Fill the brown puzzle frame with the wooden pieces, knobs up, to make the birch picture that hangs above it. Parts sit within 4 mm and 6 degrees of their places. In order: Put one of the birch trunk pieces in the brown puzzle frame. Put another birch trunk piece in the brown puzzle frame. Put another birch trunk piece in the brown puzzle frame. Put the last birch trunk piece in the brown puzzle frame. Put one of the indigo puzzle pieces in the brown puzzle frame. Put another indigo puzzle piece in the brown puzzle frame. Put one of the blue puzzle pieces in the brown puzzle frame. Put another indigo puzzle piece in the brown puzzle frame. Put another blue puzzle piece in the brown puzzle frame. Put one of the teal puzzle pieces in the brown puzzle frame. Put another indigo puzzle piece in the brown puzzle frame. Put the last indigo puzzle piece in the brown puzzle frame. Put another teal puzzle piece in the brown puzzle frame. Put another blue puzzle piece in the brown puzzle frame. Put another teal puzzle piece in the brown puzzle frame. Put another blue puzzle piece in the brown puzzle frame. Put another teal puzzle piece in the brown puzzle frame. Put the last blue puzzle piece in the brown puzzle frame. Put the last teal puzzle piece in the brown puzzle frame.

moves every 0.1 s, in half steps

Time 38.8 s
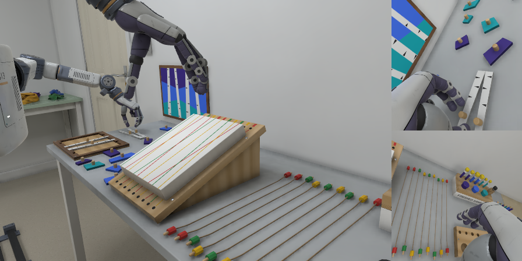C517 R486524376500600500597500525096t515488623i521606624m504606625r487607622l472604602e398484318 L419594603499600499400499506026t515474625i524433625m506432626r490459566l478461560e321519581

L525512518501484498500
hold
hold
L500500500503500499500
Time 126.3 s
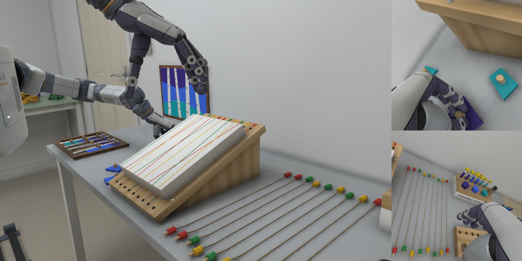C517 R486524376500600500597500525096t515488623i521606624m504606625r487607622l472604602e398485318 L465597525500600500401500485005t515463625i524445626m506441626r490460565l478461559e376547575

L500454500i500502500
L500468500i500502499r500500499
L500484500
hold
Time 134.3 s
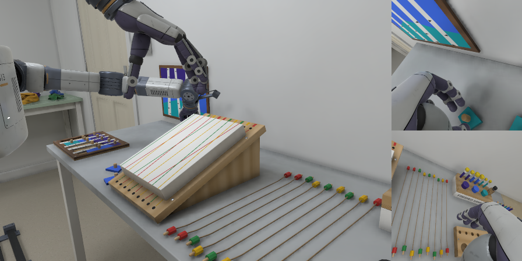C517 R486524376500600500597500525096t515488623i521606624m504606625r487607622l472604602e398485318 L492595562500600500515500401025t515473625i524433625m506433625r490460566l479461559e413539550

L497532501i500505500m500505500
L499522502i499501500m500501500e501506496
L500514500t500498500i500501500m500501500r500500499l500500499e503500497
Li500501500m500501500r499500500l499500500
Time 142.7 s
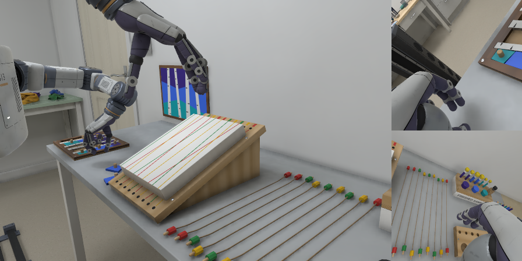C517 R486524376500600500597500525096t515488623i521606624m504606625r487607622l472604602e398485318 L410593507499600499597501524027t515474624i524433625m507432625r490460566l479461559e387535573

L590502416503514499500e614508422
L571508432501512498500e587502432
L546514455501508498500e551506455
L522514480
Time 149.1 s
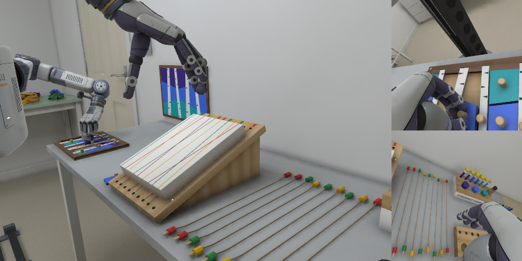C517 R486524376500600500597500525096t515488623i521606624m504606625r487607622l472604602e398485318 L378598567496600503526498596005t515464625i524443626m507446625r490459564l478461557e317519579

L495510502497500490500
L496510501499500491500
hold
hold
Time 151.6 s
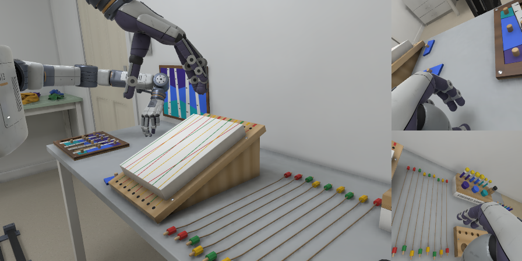C517 R486524376500600500597500525096t515488623i521606624m504606625r487607622l472604602e398485318 L449593559500600500534500594027t515474624i524432626m507433625r490459566l479461559e383532576

L595508490e605512440
L564516494500502500500e576512449
L530514500e538508471
Le514498490
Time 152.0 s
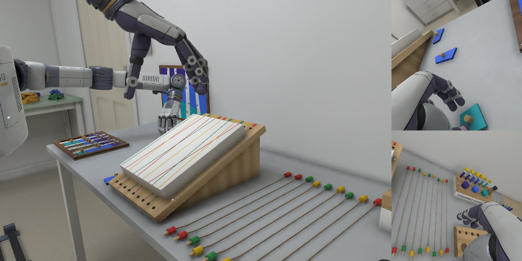C517 R486524376500600500597500525096t515488623i521606624m504606625r487607622l472604602e398485318 L464595557499600499535501594027t515474624i524432626m507433625r490459566l479461559e399534565

L499502502
hold
L500500500
hold
hold
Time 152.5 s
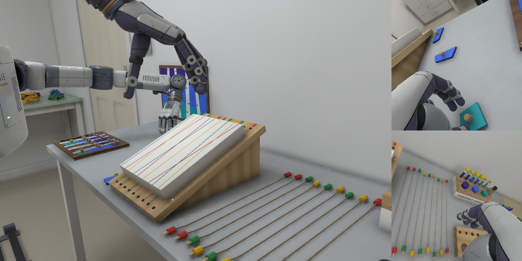C517 R486524376500600500597500525096t515488623i521606624m504606625r487607622l472604602e398485318 L464595558500600500535500594027t515474624i524432626m507433625r490459566l479461559e399533565

hold
hold
L499500502
L501500503
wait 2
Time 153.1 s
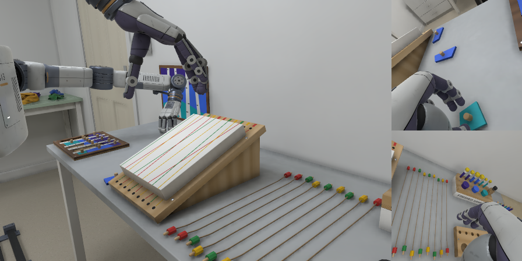C517 R486524376500600500597500525096t515488623i521606624m504606625r487607622l472604602e398485318 L464595558500600500535500594027t515474624i524432626m507433625r490459566l479461559e400533565

hold
L498514499t500495500i500506500m500504500
L498528499
L498532499i499506499m500504500
L501524498t500496500m500504500
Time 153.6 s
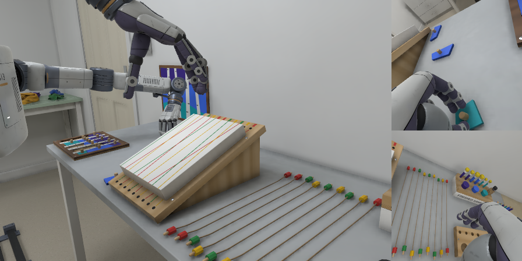C517 R486524376500600500597500525096t515488623i521606624m504606625r487607622l472604602e398485318 L464599558500600500535500594018t515470624i524438626m507436625r490459566l479461559e400535565

Lt500499500m500501500
L500504500i500501500r500500499l500500499
Lt500499500i500499501m500501500r500501500l499500500
Lr500500499l500500499
Lm500501500r500500501l500500501
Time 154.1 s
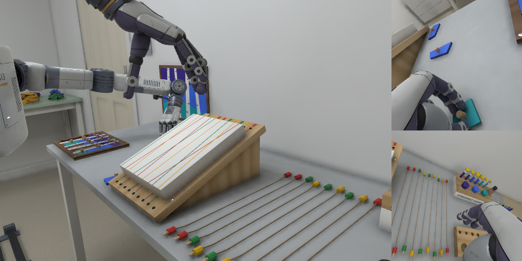C517 R486524376500600500597500525096t515488623i521606624m504606625r487607622l472604602e398485318 L464601558500600500535500594014t515468624i523438626m507439625r490460565l478461559e400536564

Lt500496500i500505500m500504500
Lt500496500i500506500m500505500
Lt500496500i500506499
Lt500496500i500506499m500505500
Lt500499500i500502500m500501500
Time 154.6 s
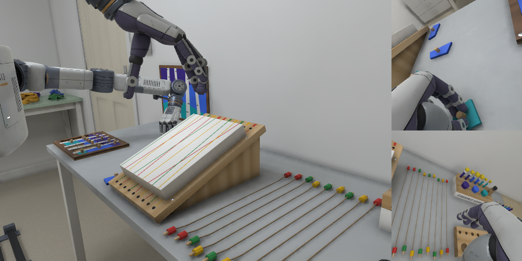C517 R486524376500600500597500525096t515488623i521606624m504606625r487607622l472604602e398485318 L464601558500600500535500594007t515465625i523444626m507443625r490459566l479461560e400536564

Lt500498499r500500499l500500499
L500488500r500500498
L500468500i500501499l500500498
L500452500
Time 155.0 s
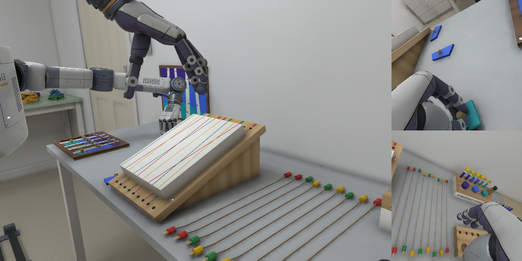C517 R486524376500600500597500525096t515488623i521606624m504606625r487607622l472604602e398485318 L464597558500600500535500594006t515464624i524444626m507443626r490459564l478461558e399535565

L500452500
L500468500
L500486500
hold
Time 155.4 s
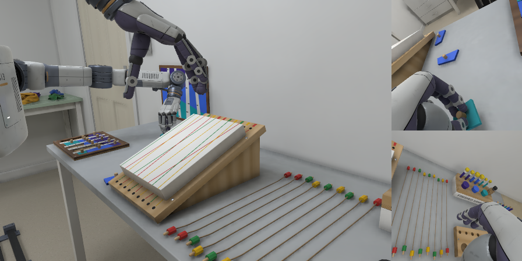C517 R486524376500600500597500525096t515488623i521606624m504606625r487607622l472604602e398485318 L464591558500600500535500594006t515464624i524444625m507443626r491459564l478461558e399532566

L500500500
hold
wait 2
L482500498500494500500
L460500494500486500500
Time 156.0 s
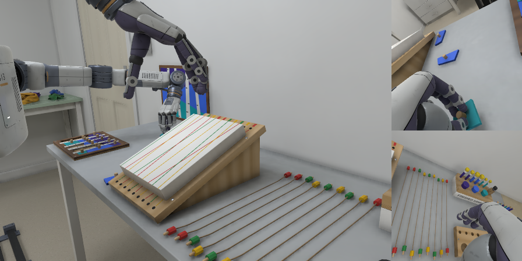C517 R486524376500600500597500525096t515488623i521606624m504606625r487607622l472604602e398485318 L463591558500600500534500594006t515464624i524444625m507443626r491459564l478461558e397532567

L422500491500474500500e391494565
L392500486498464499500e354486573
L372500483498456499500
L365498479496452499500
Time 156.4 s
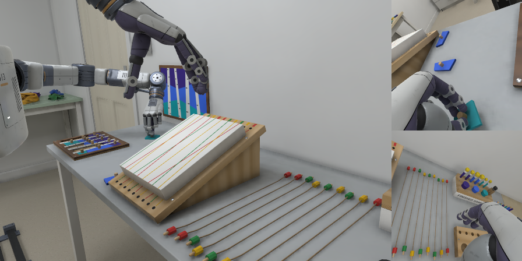C517 R486524376500600500597500525096t515488623i521606624m504606625r487607622l472604602e398485318 L444591556500600500513500599006t515464624i524444625m507443626r491459564l478461558e372531580

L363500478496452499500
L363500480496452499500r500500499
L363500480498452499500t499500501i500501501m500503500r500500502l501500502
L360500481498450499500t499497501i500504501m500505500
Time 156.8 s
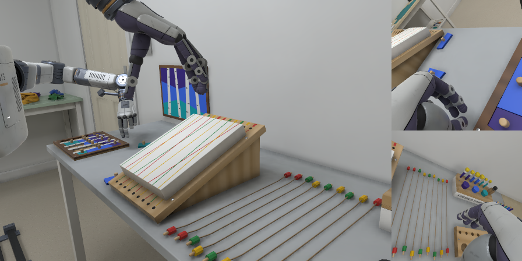C517 R486524376500600500597500525096t515488623i521606624m504606625r487607622l472604602e398485318 L421591552501600499484501599004t516463624i524445625m507444625r491459564l478461558e337525584

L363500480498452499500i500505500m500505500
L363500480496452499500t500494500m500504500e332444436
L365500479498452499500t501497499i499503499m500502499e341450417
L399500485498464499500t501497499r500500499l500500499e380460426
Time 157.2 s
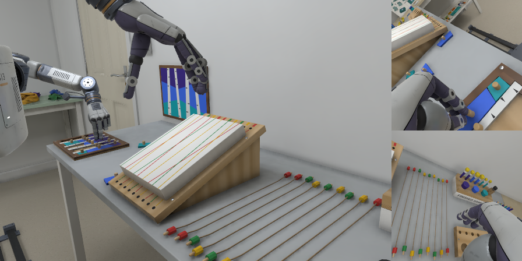C517 R486524376500600500597500525096t515488623i521606624m504606625r487607622l472604602e398485318 L390591548503600499449503586000t515459625i524449626m507449626r491459566l479461560e304515572

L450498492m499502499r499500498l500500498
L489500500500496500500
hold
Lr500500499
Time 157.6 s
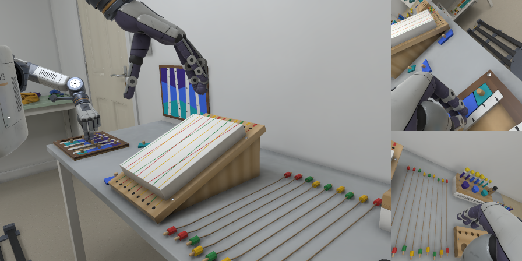C517 R486524376500600500597500525096t515488623i521606624m504606625r487607622l472604602e398485318 L384591547503600499442503582000t515459624i523449626m506449625r490460564l479461558e296512567

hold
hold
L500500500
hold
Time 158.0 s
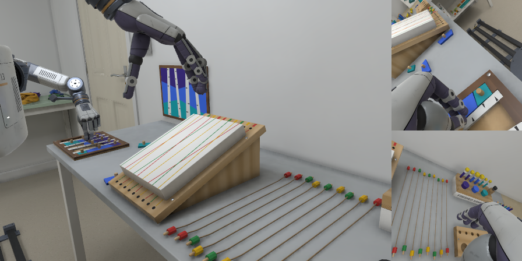C517 R486524376500600500597500525096t515488623i521606624m504606625r487607622l472604602e398485318 L384591547503600499442503582000t515459624i523449626m506449625r490460564l479461558e297512567

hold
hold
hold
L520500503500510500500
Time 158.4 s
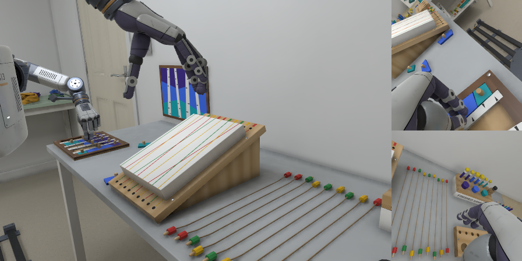C517 R486524376500600500597500525096t515488623i521606624m504606625r487607622l472604602e398485318 L384591547503600499442503582000t515459624i523449626m506449625r490460564l479461558e296512567

L548500509500524500500t500501500i500498500m501497500
L591502518501546503500t500508500i501490500m501490500r500500501l500500501
L625502524501564503500t500513500i501489500m500485500r500500502l500500502
L646504526501574503500t500513500i500486500m500486500
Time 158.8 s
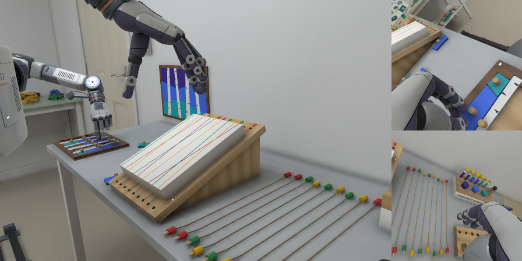C517 R485524376500600500597500525096t515488623i521606624m504606625r487607622l472604602e398485318 L399591550502600499467502594009t515465625i524443625m507441625r490460565l479461559e317519579

L651504525502576501500i500490500
L651504525504578501500r500500501
L641504522504574501500e703538491
L613512516504558501500e661522478
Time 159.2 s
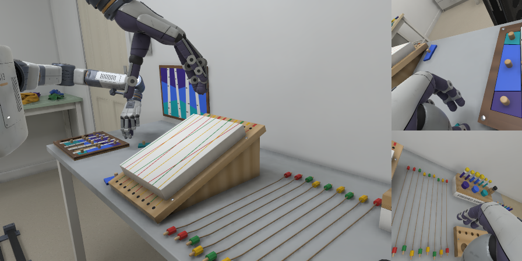C517 R486524376500600500597500525096t515488623i521606624m504606625r487607622l472604602e398485318 L428592555500600499519501598026t515474624i524433626m506433625r490460566l479461560e358530583

L575518510502538501500
L534516506503518499500
hold
hold
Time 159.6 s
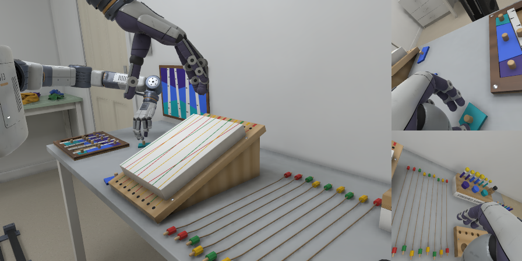C517 R486524376500600500597500525096t515488623i521606624m504606625r487607622l472604602e398485318 L438595556500600500536500593027t515474624i524433626m506433625r490460566l479461560e372532580

L499500502500500500500
hold
hold
hold
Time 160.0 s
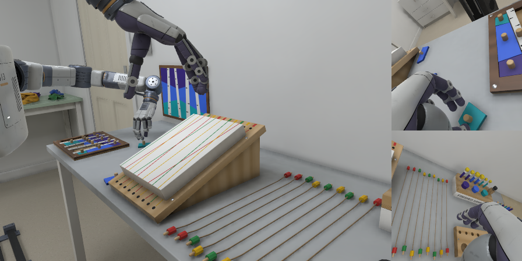C517 R486524376500600500597500525096t515488623i521606624m504606625r487607622l472604602e398485318 L438595556500600500536500593027t515474624i524433626m506433625r490460566l479461560e372532580

L500514500t500494500i500506500m500505500
L502528501
L502532501t500494500i500506500
L500524500t500499500i500502500m500501500
